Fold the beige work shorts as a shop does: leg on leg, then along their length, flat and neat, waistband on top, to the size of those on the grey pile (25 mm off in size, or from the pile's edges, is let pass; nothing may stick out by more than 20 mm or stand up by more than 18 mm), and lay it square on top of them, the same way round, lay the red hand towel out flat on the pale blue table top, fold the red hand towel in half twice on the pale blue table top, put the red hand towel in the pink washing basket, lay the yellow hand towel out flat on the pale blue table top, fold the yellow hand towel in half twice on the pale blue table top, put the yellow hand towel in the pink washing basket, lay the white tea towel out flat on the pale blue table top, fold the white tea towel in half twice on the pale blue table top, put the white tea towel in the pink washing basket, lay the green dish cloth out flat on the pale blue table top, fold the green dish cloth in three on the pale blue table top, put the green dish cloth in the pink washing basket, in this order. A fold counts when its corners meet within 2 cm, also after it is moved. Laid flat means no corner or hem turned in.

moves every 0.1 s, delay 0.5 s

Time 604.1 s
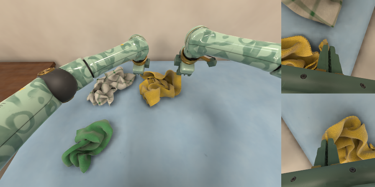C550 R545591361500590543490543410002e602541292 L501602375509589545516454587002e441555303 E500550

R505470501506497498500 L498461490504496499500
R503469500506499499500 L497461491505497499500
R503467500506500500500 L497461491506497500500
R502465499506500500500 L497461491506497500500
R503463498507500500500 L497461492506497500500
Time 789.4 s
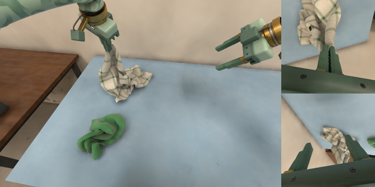C550 R568561341449575543479537410072e631543257 L470558355501592540424474560002e408520296 E500550

R503502491502500510500 L514473499511507508500
R503503491502500509500 L514473499511507508500
R503503492501500509500 L514474499511507508500
R503503493501500510497 L514475499511507509500
R503503492501499510500 L515474499511507509500
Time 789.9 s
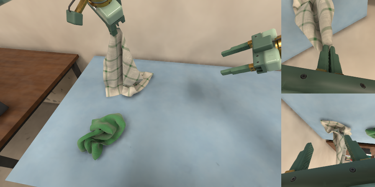C550 R571562336437564544473535410069e635543247 L478542355501583556439457566002e412513296 E500550

R502503492502499509500 L515474499511507508500
R501502492502500509500 L515473499511507508500
R501502493501500509500 L515475498510506508500
R501502496501500506500 L509484498506504505500
hold
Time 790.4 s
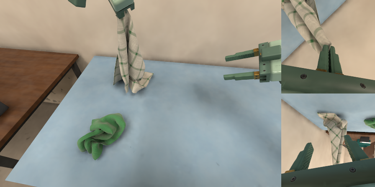C550 R573564332427551545467532411069e636541238 L486529354498570571456435562002e419506296 E500550

R499499499 L499499500
hold
hold
hold
hold
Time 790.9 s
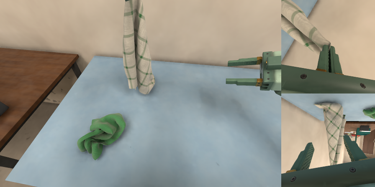C550 R574565330421540547463529412066e637539235 L492518354498558581470422555002e424503295 E500550

hold
hold
hold
R493500498500498502500e499503504 L503494500503501502500
R492501496501498506500e500502501 L509483499507504505500
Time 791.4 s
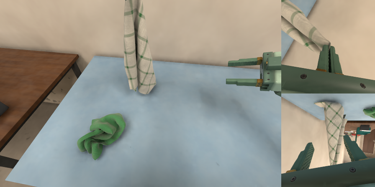C550 R574565329421540547463530412066e637539234 L492518354498558581470422555002e424503295 E500550

R502503494501502508500e501495494 L514473498510506507500
R507504492501504510500e501495486 L516469497511506508500
R503504491503504513497 L516467497511505508500
R498505491505504517500e498545476 L516466498511504508500e516488495
R492501489506505522496 L516465499510503508500
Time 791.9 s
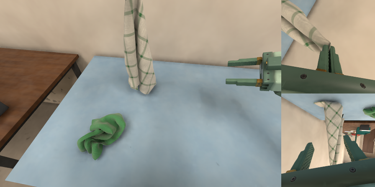C550 R572565329419538545464529411066e637539235 L493516354498556583472420553002e425502295 E500550

R483499486508506527500e493557468 L515459494511503507500e516486493
R476500486508506528500 L514466495510503507500
R473496490508504525500e489553478 L511470498509502505500e512494497
R480497494505502517500e493523486 L507484500505502503500e506494499
R493497497 L502490498503501501500
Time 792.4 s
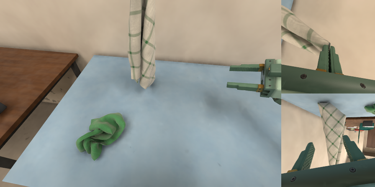C550 R576566326421532552455527415061e637542226 L502498352499539592489408539002e434495290 E500550

Re469573499 L500498498e498492502
Re471564500 Le497491502
R500498500500500500500e471556499 Le497491504
Re471557499 Le497495507
Re471557499 Le498495507
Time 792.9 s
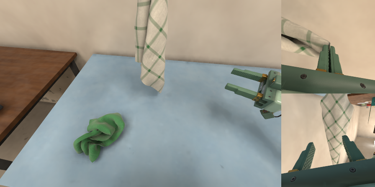C550 R570564320421505561441518421061e633561217 L507480350500526597499403526002e439490287 E500550

Re471558499 Le498495507
Re471558499 Le498495507
R500499499e471558499 Le498495507
Re471558499 Le498494507
Re471558499 Le498495507
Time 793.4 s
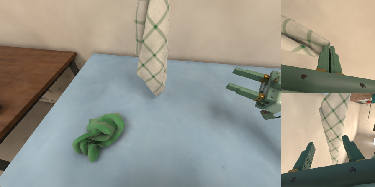C550 R571562319420503560442518421061e633561216 L508478349500525597499403525002e439487285 E500550

Re471558499 Le498495507
Re471558499 Le498494507
Le498494507
Le498494507
hold
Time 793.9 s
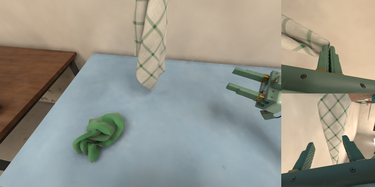C550 R571562319420503560442518421061e633561216 L508479349500526597499403526002e439487285 E500550

hold
hold
hold
hold
hold
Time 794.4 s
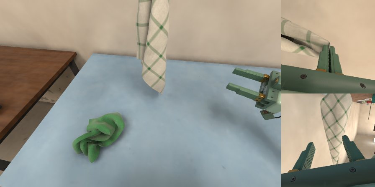C550 R571562319420503560441517421061e633561216 L508479349500526597499403526002e439487285 E500550

hold
hold
hold
hold
hold
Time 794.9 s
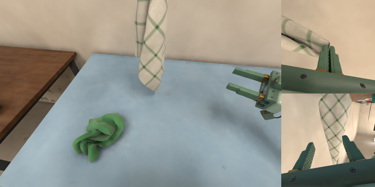C550 R571562319420503560441517421061e633561216 L508479349500526597499403526002e439487285 E500550

hold
hold
hold
hold
hold
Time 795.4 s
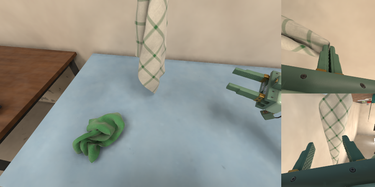C550 R571562319420503560441517421061e633561216 L508479349500526597499403526002e439487285 E500550

hold
hold
hold
hold
hold
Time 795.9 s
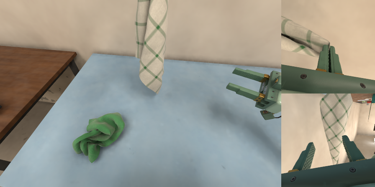C550 R571562319420503560441517421061e633561216 L508479349500526597499403526002e439487285 E500550

hold
hold
hold
hold
hold
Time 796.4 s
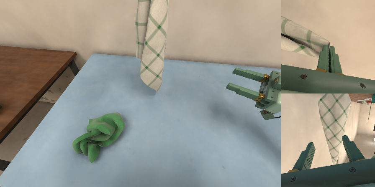C550 R571562319420503560441517421061e633561216 L508479349500526597499403526002e439487285 E500550

hold
hold
hold
E500486
E500458
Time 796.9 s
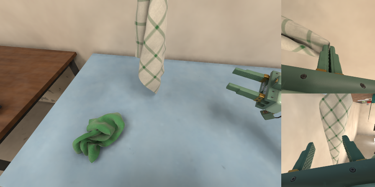C550 R571562319420503560441517421061e633561216 L508479349500526597499403526002e439487285 E500550

E500425
E500401
E500396
E500413
E500445
hold
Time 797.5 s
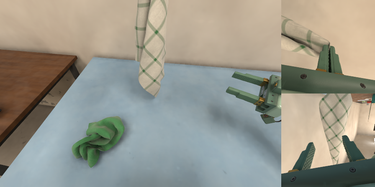C545 R571564318420503560441517421061e633563215 L508480348500526597499403526002e439489284 E500545

hold
hold
hold
hold
hold
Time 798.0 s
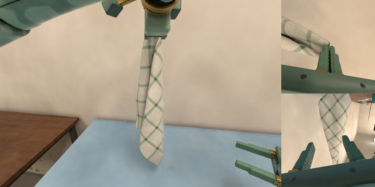C520 R571574315420503560441517421061e633573212 L508490345500526597499403526002e439499281 E500520

hold
hold
hold
hold
hold
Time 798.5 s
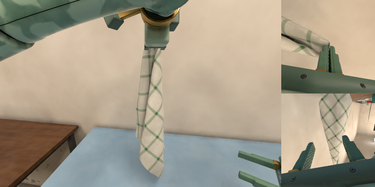C518 R571575315420503560441517421061e633574212 L508491345500526597499403526002e439500281 E500518

hold
hold
hold
hold
hold
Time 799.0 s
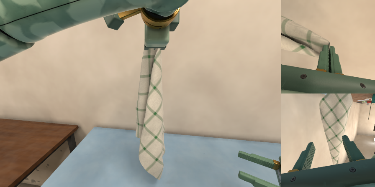C518 R571575315420503560441517421061e633574212 L508491345500526597499403526002e439500281 E500518

hold
hold
hold
hold
hold
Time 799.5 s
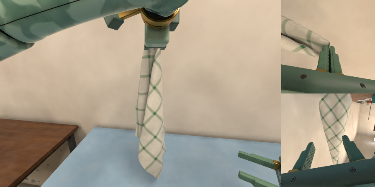C518 R571575315420503560441517421061e633574212 L508491345500526597499403526002e439500281 E500518

hold
hold
hold
hold
L500498498500503500500
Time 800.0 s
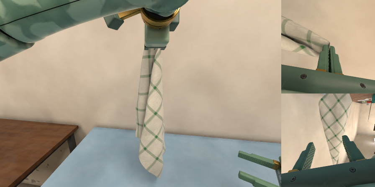C518 R571575315420503560441517421061e633574212 L508491345500526597499403526002e439500281 E500518

L501496496500506500500
L502495493500510500500
L504494492500513500500
L504493492500514500500
L504494492500514500500
L504494492501514500500
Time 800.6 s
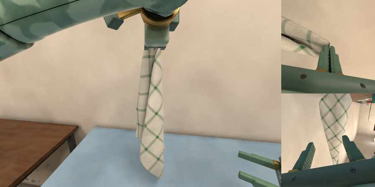C518 R571575315420503560441517421061e633574212 L508491345502526597500403526002e437500282 E500518

L504494492501514500500
L504494492500514500500
L505494491500514500500
L505495491500514500500
L505495491500514500500
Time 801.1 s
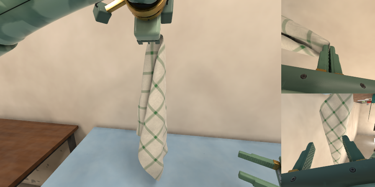C518 R571575315420503560441517421061e633574212 L510488341522526594506404526002e431503283 E500518

L504495492500514500500
L504494492500515500500
L505495492500515500500
L505496491500514500500
L504496491500514500500
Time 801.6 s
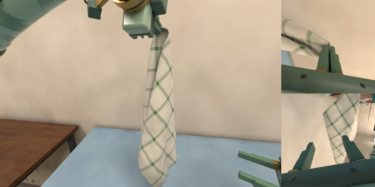C518 R571575315420503560441517421061e633574212 L512485336548526584513403523002e423508286 E500518

L504495491500514500500
L504495492501514500500
L505496492501514500500
L505496491500514499500
L505496491500514499500
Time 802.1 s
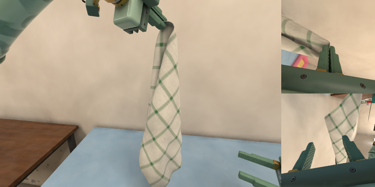C518 R571575315420503560441517421061e633573212 L515483332568526569519404519002e421514289 E500518

L504496491500515500500
L504497491500515500500
L504496491500514500500
L504496491500513500500
L504497493500511500500
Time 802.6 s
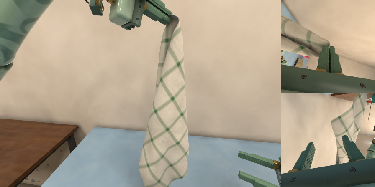C518 R571575315420503560441517421061e633573212 L517481328583526550522403513002e422519292 E500518

L502498495500508500500
L501499497500505500500
hold
hold
hold
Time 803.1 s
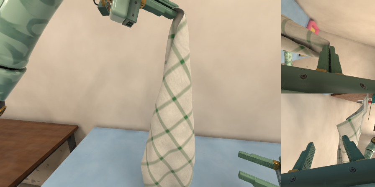C518 R571575315420503560441517421061e633573212 L519479324593526527525403507002e426521294 E500518

hold
hold
hold
hold
hold
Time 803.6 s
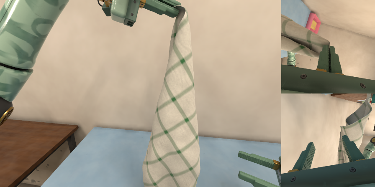C518 R571575315420503560441517421061e633573212 L520479323594526521525403506002e427522294 E500518

hold
hold
hold
hold
hold
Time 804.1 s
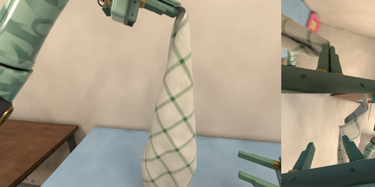C518 R571575315420503560441517421061e633574212 L520479323594526521525403506002e427522294 E500518

hold
hold
hold
hold
hold
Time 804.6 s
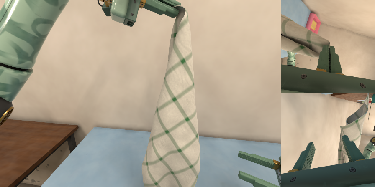C518 R571575315420503560441517421061e633574212 L520479323594526522525403506002e427522294 E500518

hold
hold
hold
hold
hold
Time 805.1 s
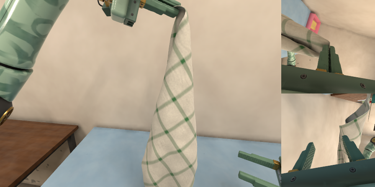C518 R571575315420503560441517421061e633574212 L520479323594526522525403506002e427522294 E500518

hold
hold
hold
hold
hold
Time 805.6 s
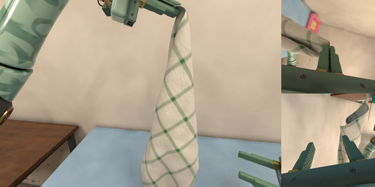C518 R571575315420503560441517421061e633574212 L520479323594526522525403506002e427522294 E500518

hold
hold
hold
hold
hold
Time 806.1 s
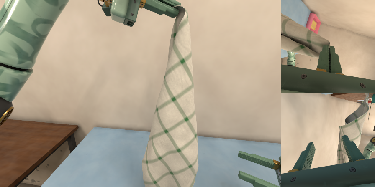C518 R571575315420503560441517421061e633574212 L520479323594526522525403506002e427522294 E500518

hold
hold
hold
E500501
E500516
E500545
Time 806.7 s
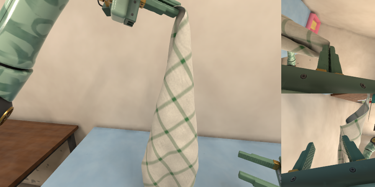C518 R571575315420503560441517421061e633574212 L520479323594526522525403506002e427522294 E500518

E500575
E500593
E500589
E500563
hold
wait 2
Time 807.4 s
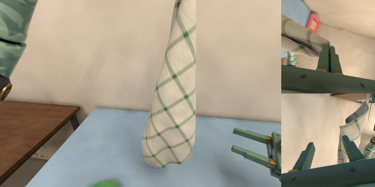C533 R571569316420503560441517421061e633568213 L520473324594526522525403506002e427516295 E500532

hold
hold
hold
L499499499503501501500
L499498500507503501500
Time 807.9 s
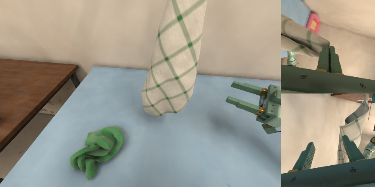C545 R571564318420503560441517421061e633563215 L520468326594526522525403506002e427511297 E500545

L499497500510505502500
L499498500512506503500
L499498500514506503500
L498497500515506503500
L498497500514506503500
L499497500514507503500
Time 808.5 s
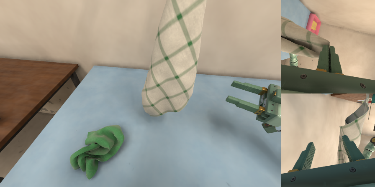C545 R571564318420503560441517421061e633563215 L519467326594526521527404499002e428511297 E500545

L499498500514507504500
L498498501514506504500
L498498500514506503500
L498498500514506503500
L498499501514506503500
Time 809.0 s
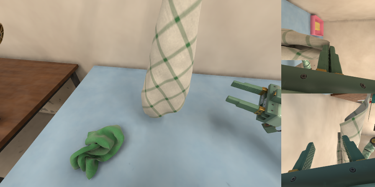C545 R571564318420503560441517421061e633563215 L519466326595527516531410469002e431511297 E500545

L499499500514507503500
L499499500514507503500
L498499500514506504500
L498499500514506504500
L498499500514507503500e502494498
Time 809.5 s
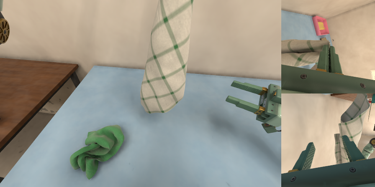C545 R571564318420503560441517421061e633563215 L518466327595529513532422446002e434511297 E500545

L499499500514507503500
L498499501514506503500
L498499500514506503500
L498499500514506503500
L498499500514507503500
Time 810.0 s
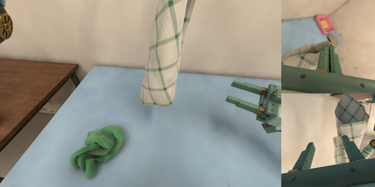C545 R571564318420503560441517421061e633563215 L517465327594533508527443423002e437508297 E500545

L499499500515507504500
L499500500515506504500
L498500500514506503500
L498500501514507503500
L498500501514507503500
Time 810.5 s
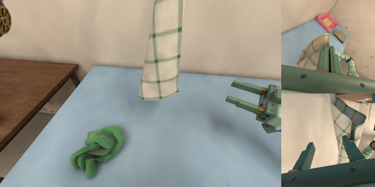C545 R571564318420503560441517421061e633563215 L516465328593536507521464409002e439507296 E500545

L499499500511505503500
L499499499508503502500
hold
hold
L499499500500500500500
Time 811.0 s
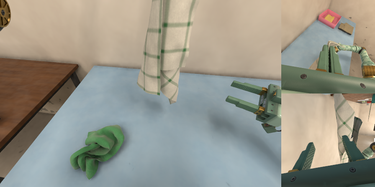C545 R571564318420503560441517421061e633563215 L515466329591541505509493401002e442504294 E500545

hold
L500499499
hold
hold
hold
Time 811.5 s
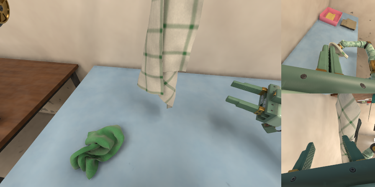C545 R571564318420503560441517421061e633563215 L515466329590542506506500400002e442503294 E500545

hold
hold
hold
hold
hold
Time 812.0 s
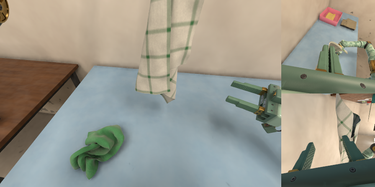C545 R571564318420503560441517421061e633563215 L515465329590542506506500400002e443503294 E500545

hold
hold
hold
hold
hold
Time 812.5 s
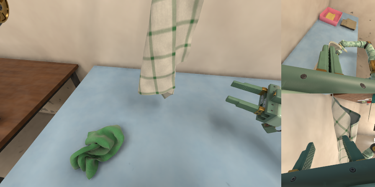C545 R571564318420503560441517421061e633563215 L515465329590542506506500400002e443503294 E500545

hold
hold
hold
hold
hold
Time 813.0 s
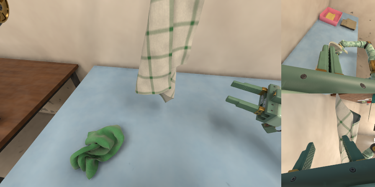C545 R571564318420503560441517421061e633563215 L515465329590542506506500400002e443503294 E500545

hold
hold
hold
hold
hold
